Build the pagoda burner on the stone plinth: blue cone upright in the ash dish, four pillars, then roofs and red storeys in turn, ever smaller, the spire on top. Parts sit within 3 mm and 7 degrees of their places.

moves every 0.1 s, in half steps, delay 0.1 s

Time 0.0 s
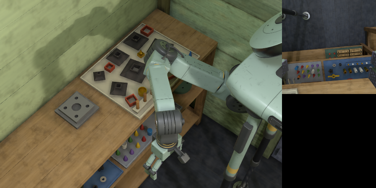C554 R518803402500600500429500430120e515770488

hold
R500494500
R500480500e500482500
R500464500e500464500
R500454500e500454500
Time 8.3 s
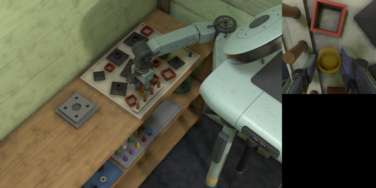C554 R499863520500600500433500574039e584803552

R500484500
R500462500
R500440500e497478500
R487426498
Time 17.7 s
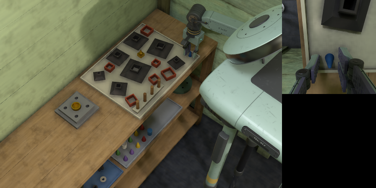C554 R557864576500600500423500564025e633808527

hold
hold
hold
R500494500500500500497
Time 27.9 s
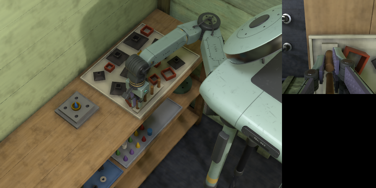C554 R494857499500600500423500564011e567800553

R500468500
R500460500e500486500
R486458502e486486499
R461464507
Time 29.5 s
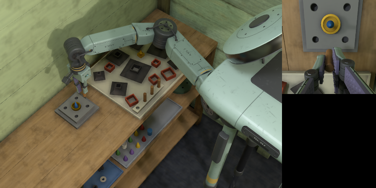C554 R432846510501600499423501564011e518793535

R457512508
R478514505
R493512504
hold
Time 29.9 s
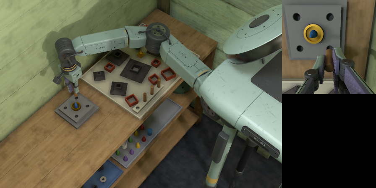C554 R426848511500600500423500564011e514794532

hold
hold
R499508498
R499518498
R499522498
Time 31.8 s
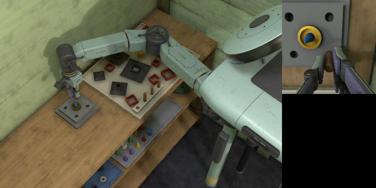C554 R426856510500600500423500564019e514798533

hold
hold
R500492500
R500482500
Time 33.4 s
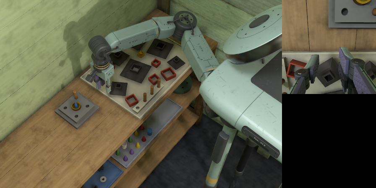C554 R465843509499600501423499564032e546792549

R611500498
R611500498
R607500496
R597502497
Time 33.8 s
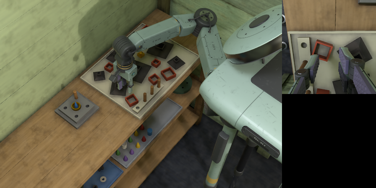C554 R487843509499600501423499564032e566793552

R578506496
R561510498
R541512499e538518499
R523512499
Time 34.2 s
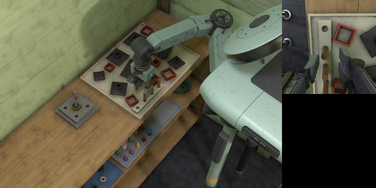C554 R501844509499600500423499564032e579795552

R510510499
hold
R500502500
hold
hold
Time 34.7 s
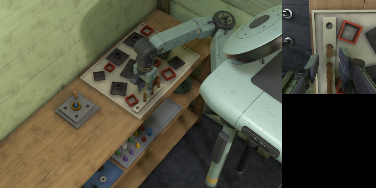C554 R502846508500600500423500564032e580797552

R500510500
R500520500
R500532500
R498536501
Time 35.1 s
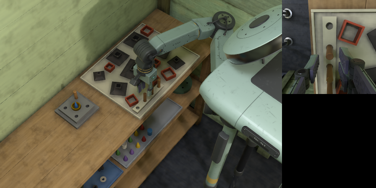C554 R502850509500600500423500564032e580798552

R500538500
R500532500
R500524500
R500514500
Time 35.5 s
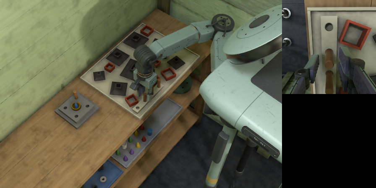C554 R502856509500600500423500564032e581802552

hold
R500502500
R500500500500500500468
hold
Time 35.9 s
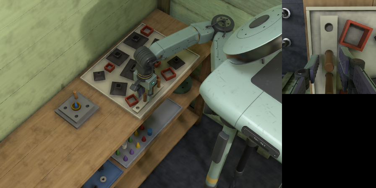C554 R502857509500600500423500564031e581802552

R500500500
hold
hold
hold
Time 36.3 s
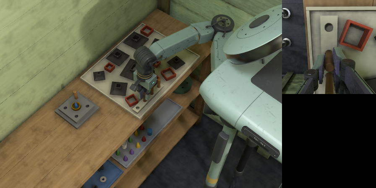C554 R502857509500600500423500564012e581802552

hold
hold
R500498500
R500488500
R500478500
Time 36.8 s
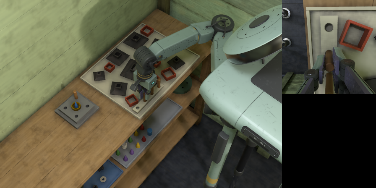C554 R502857509500600500423500564011e581802552

R500466500
R497460500
R479462497
R455468494
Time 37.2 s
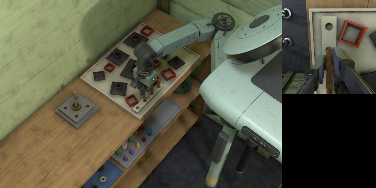C554 R501850509500600500423500564011e579798552

R428480490
R407492487
R395498484
R391500485
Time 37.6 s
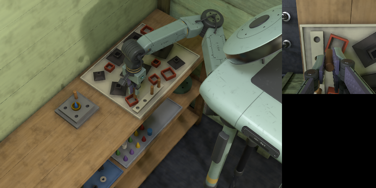C554 R486846506501600500423501564011e559794552

R393498486
R393498486e403500475
R393498486e407504471
R396500486
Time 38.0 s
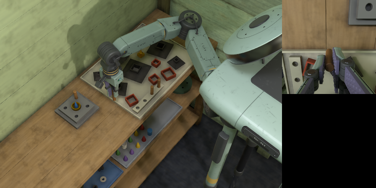C554 R463846503501600500423501564011e538794546

R405502487
R417504489
R435508492
R454510495
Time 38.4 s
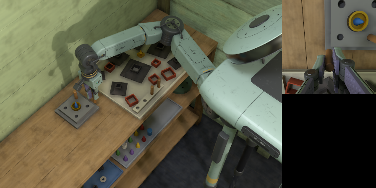C554 R444846500501600500423501564011e523793539

R475512498
R486512499
hold
hold
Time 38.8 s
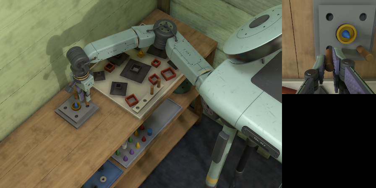C554 R439848500500600500423500564011e521794537

hold
R502508499
R502518499501500502500
R500522500
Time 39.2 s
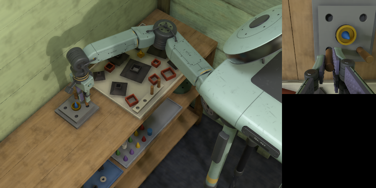C554 R439850499500600500423500564011e521795538

R501520502
R501518502
R500516500
R500516500
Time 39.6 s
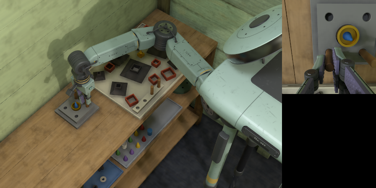C554 R439854500500600501423499564011e521797538

R500512500
R500506500
hold
hold
R500502500500500500513
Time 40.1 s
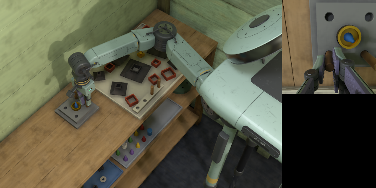C554 R439855500499600501423499564011e521798538

hold
hold
hold
hold
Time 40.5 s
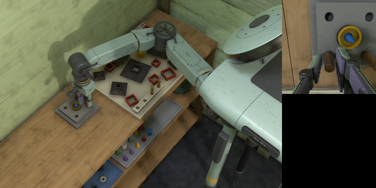C554 R439856500499600501423499564025e521798538

hold
R500494500
R500482500
R500470500
R500462500
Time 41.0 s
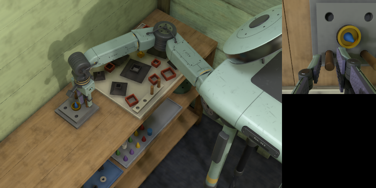C554 R439853500499600501423499564025e521796538

R510460502
R528462508
R555472516
R581486521
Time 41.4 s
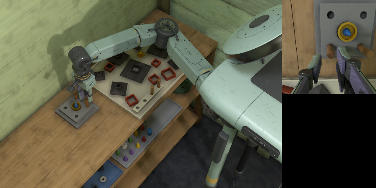C554 R443845501499600501423499564025e526792541

R594494525500500500507
R601496527e593506539
R604498527e594512533
R606498528e600508528
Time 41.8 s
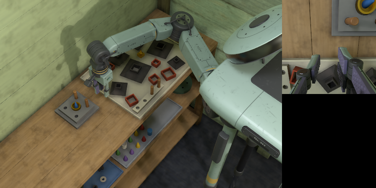C554 R463844506498600501423498564032e546793549

R601498527497500497500e599504521
R604498527e605506516
R601498527e601510508
R601500527
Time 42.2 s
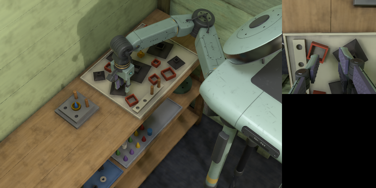C554 R485843512499600500423499564032e568794552

R594500525
R585502523
R571504519
R551508514e558500488
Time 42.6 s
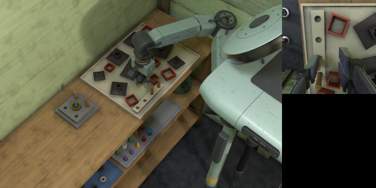C554 R503843517499600500423499564032e588797551

R535512510e542482488
R518512506e523474491
R508508501e512484495
R503504500e500492497
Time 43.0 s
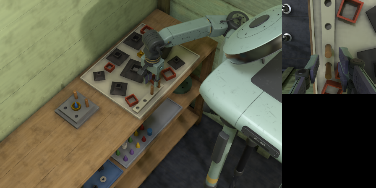C554 R510845518500600500423500564032e595794549

hold
hold
hold
R500510500
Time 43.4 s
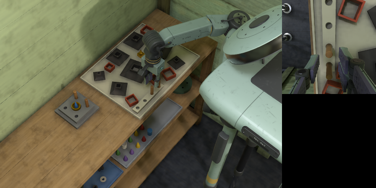C554 R510846518500600500423500564032e595793549

R500522500
R500532500
R500536500
R500536500
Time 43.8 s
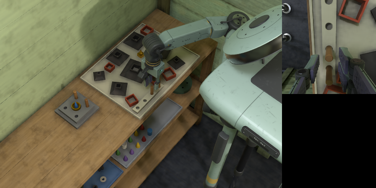C554 R510852518500600500423500564032e595796549

R500532500
R500524500
R500516500
hold
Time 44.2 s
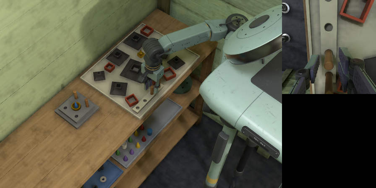C554 R510857518500600500423500564032e595799549

hold
hold
R500500500500500500468
hold
hold
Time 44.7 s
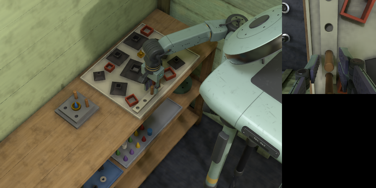C554 R510857518500600500423500564029e595799549

hold
hold
hold
hold
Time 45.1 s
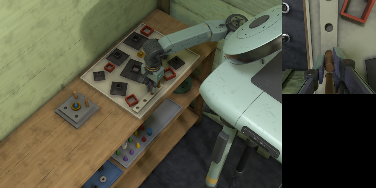C554 R510857518500600500423500564012e595799549

hold
R500494500
R500482500
R501468502
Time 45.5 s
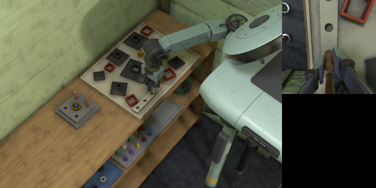C554 R510856518500600500423500564011e595798549

R501460502
R487458498
R464460491
R436468486
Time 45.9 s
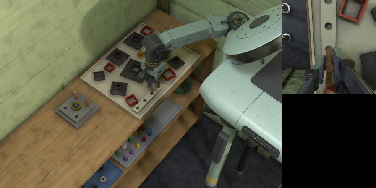C554 R508848518500600500423500564011e591793550

R414476482
R397480477
R393482476
R393484476
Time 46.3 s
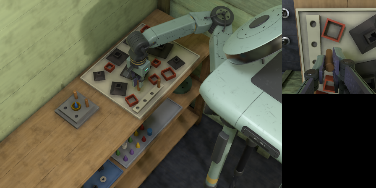C554 R489843514501600500423501564011e568788552

R394484477e389492487
R393484476e392496481
R391484477
R391484477
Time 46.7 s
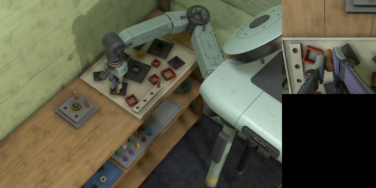C554 R467839509501600500423501564011e545786548

R391484477
R394488477
R392494478
R392502478
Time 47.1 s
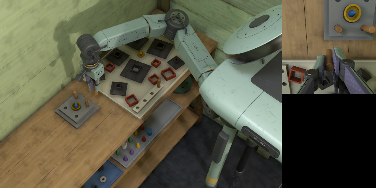C554 R445836504501600500423501564011e524785538

R391510477
R401524479501500502500
R415534483
R434542488
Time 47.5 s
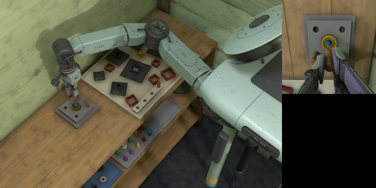C554 R423839499501600500423501564011e507788525

R458542494
R479538500
R491528502
R498516501
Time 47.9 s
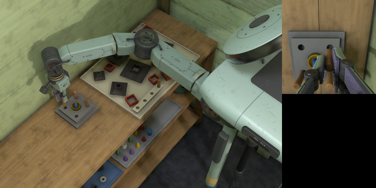C554 R415847498500600500423500564011e502791521

hold
hold
hold
R500508500
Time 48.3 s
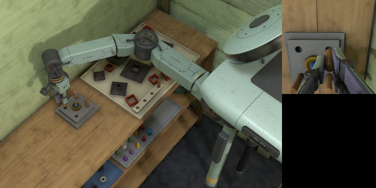C554 R415848498500600500423500564011e502792521

R502516499501500502500
R502522499
R500520500501500502500
R500518500
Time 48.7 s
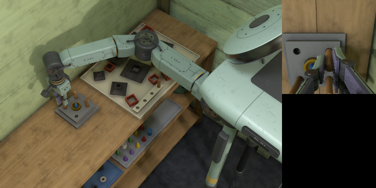C554 R415852497499600501423499564011e503794522

R500516500
R500514500
R500512500
R500508500
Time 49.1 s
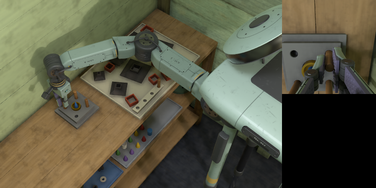C554 R415855497499600501423499564011e503795522

hold
hold
R500502500500500500513
hold
hold
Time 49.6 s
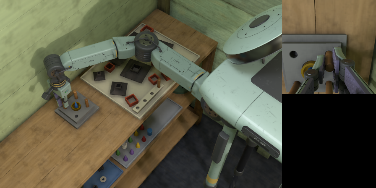C554 R415855497499600501423499564015e503795522

hold
hold
hold
R500494500
R500482500
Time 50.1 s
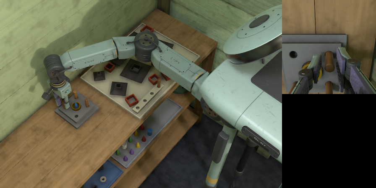C554 R415855497499600501423499564025e503795522

R500468500
R500458500
R515458503
R543462513
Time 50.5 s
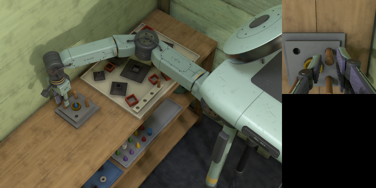C554 R415849497499600501423499564025e504791522

R572476523500500500507
R593488529
R605496531
R612498533
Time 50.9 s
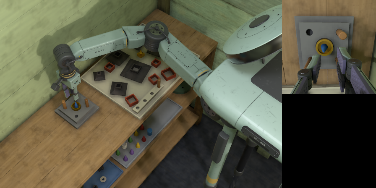C554 R431844502498600501423498564031e519788536

R612498533e595502556
R612498533
R611500535
R612500533
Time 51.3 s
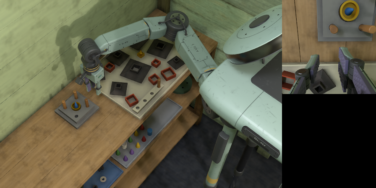C554 R454844509498600501423497564032e541788546

R612500533499500496500
R612498533
R609498533497500497500
R612498533
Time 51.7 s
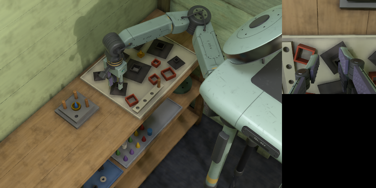C554 R477843516499600501423498564032e564788551

R612498533
R609500533
R605500531e615516484
R598502529e608522479
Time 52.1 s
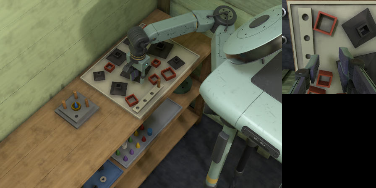C554 R500843523499600501423499564032e589790550

R582504525
R561508519
R540512513
R522512507
